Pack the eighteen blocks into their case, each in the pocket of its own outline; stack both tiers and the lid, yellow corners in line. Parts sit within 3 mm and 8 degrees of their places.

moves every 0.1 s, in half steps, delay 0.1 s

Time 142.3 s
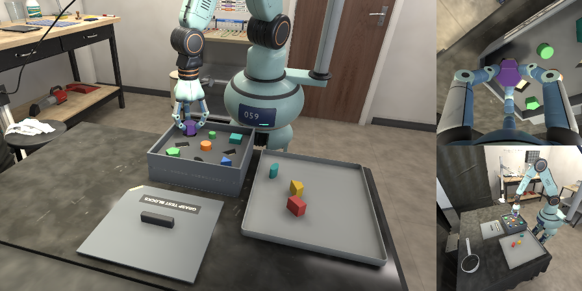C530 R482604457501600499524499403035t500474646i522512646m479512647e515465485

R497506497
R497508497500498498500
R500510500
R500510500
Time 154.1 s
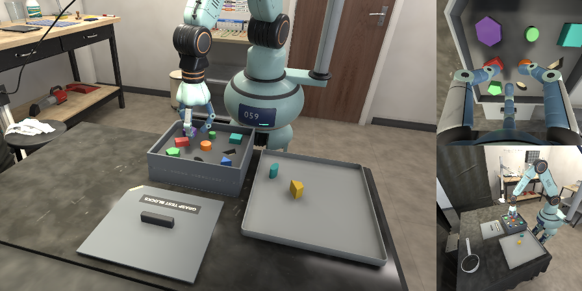C530 R489599438500600502572501431037t500473646i523513646m477513646e519467479

R602502474498492500500
R603500475499492498500
R605500475499492498500
R603500475500492498500
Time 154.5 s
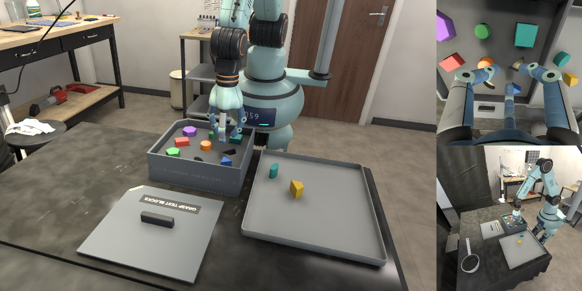C530 R511599433500600501576501435039t500473647i524513647m476514647e529464477

R606502473500490498500
R603508475498490500500
R597522477498492500500
R588540477499494498500
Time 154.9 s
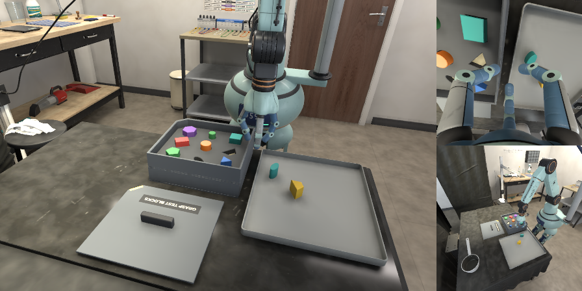C530 R534600427499600500581501441039t500473647i524513647m476514647e538464475

R566556484499496498500
R540560490499496498500
R518548494t500499500
R504530499
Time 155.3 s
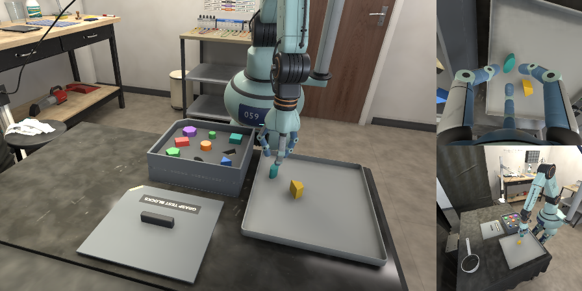C530 R546613424500600500583500444039t500473647i524513647m476514647e544473463

R500516502
hold
hold
hold
R500516500
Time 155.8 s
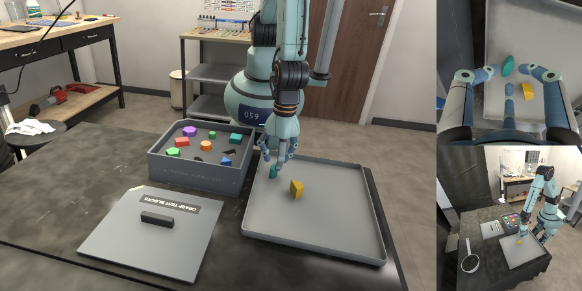C530 R546615424500600500583500444039t500472647i524513647m476514647e544474462

R500530498
R500528498
R500520500
R500510500
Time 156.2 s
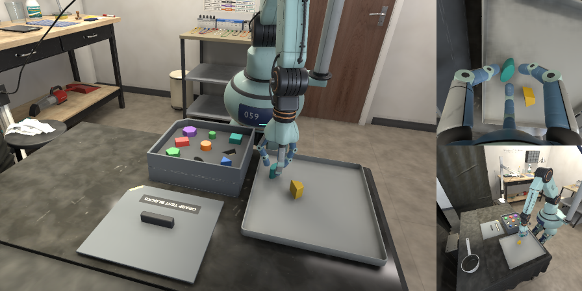C530 R546620424500600500583500444039t500472647i524513647m476514647e544477459

hold
R500500500
hold
Rt500507500i495497500m506496500
Rt500504499i498499499m502498499
Rt500506498i493496497m507496497
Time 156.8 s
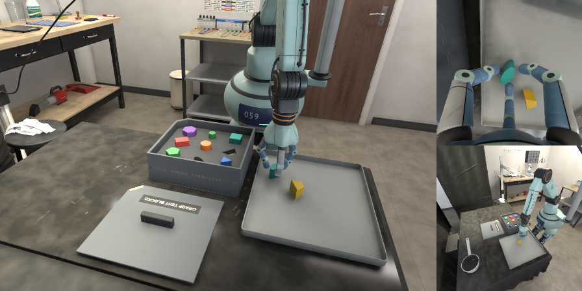C530 R546621424500600500583500444037t500473647i523513647m477514647e544478458

Rt500505500i495498500m505497500
Rt500503501i497499501m503498501
Rt500503501i498499501m502499501
Rt500498500i497498500m499501500
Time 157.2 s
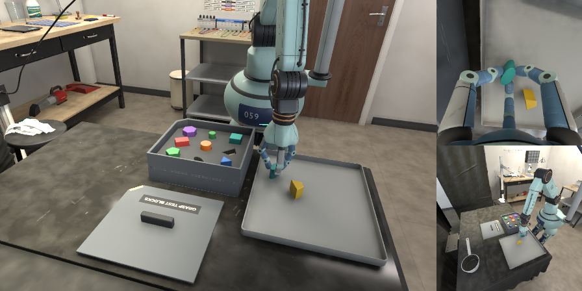C530 R546621424500600500583500444025t500480647i518511646m482510647e544478458

Rt500503499i497498499m504498499
Rt500507497i493496497m508495496
Rt500511496i491494495m511493495
R500498500t500508497i493495496m508495496
R500488500i494495497m506495497
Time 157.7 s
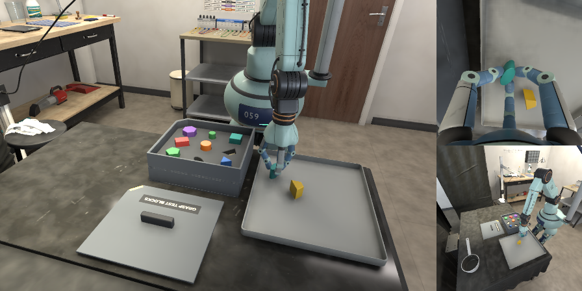C530 R546621424500600500583500444021t500481646i515510646m485510646e544478458

R500474498
R499454498
R494440500500496500500
R477432500500486500500
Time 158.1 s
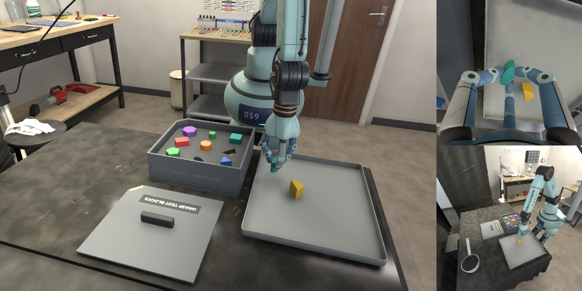C530 R546611423500600499583500445021t500481647i515510646m485510646e544471465

R457432497502476500500m506494497
R436436494502464500500t500508496i493494496m507493496
R419444494502454500500t500509496i492493496m508493496
R407456493500446500500t500510496i491492495m509492495
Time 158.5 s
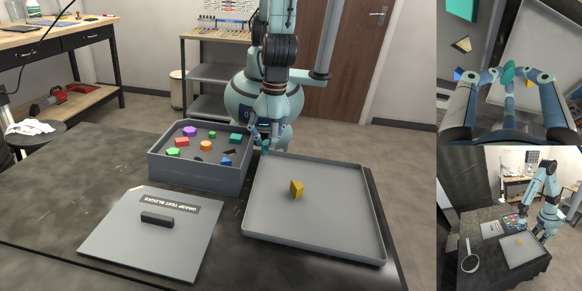C530 R535599423500600500593500464021t500481646i515510646m485509646e541466472

R403472494500442502500
R399486493500440502500i492493495
R399498493501440502500t500511495
R399506493501440502500
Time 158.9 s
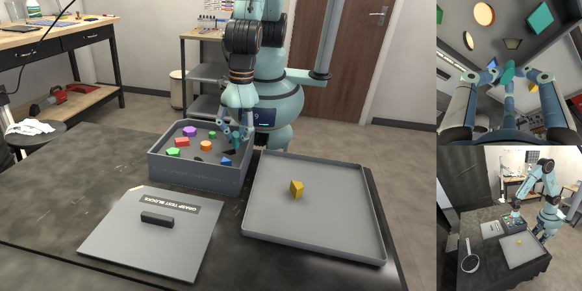C530 R511593421501600500599499512020t500480647i515509645m485509646e531465475

R405516492500444502500
R423532495500454502500
R443544496500466502500
R470540496500480502500
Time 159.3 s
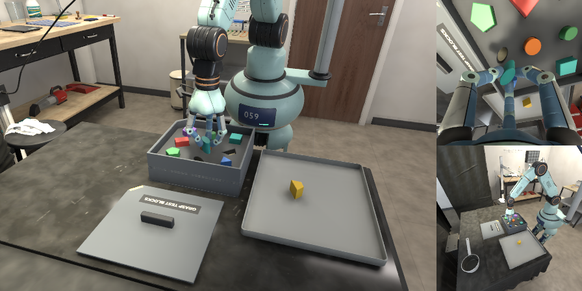C530 R495599420501600500590499543020t500481646i515509645m485509646e523470472

R488526499
R498512501i493492496m508492495
R500504500500500502500
hold
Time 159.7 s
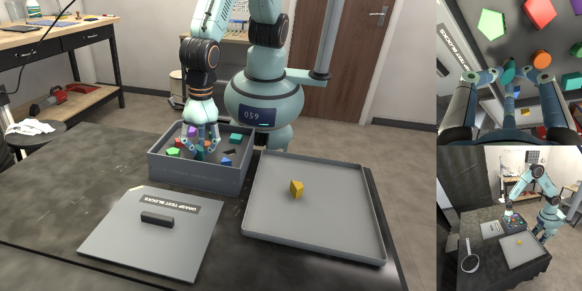C530 R492603420501600500587500548020t500481646i515509645m485509646e520474468

hold
hold
R498504500499500504500
R497508497499500506500
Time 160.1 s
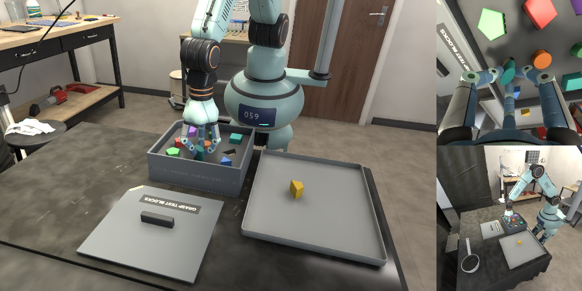C530 R492604419499600500587501549020t500481646i515509646m485509646e520474468

R499508498499500506500
R500508500
R500510500500500500500
R500510500
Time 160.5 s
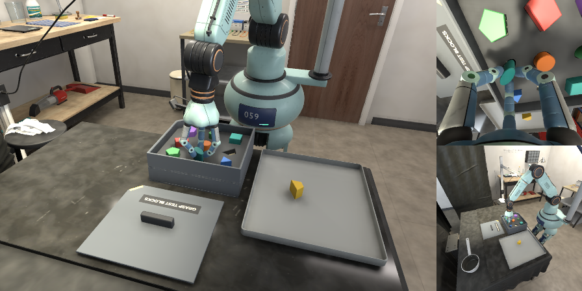C530 R492606419497600499587503549020t500481646i515509646m485509646e520475467

R498510500
R500510500
R500510500
R500508500m507491495
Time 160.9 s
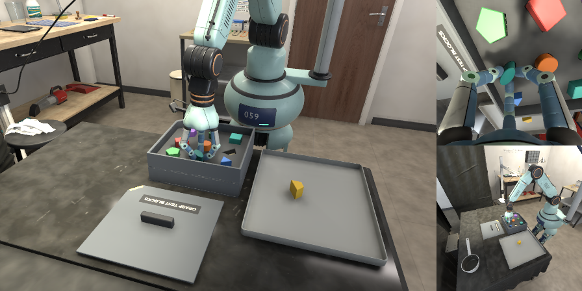C530 R492608419497600499587503549020t500481646i515509646m485509646e520476466

R500506500
hold
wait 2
Rt500506498i497496498m503496498
R500502498t500501500i499500500m501500500
